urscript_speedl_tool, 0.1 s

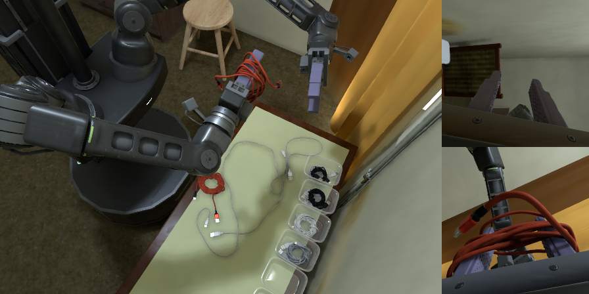R 75 537 517, 45 -14 88, 10 -98 -20, 60. L 218 584 447, -25 0 -97, -24 -97 6, 43. Camera 1045, 0 87 48, 100 0 0

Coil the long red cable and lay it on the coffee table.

speedl(in_tool([0.000, 0.000, 0.000, 0.00, 0.00, 0.00]), a=5) # right
rq_move(111) # right
speedl(in_tool([0.016, 0.035, -0.223, -0.07, 0.02, 0.76]), a=5) # left
rq_move(154) # left
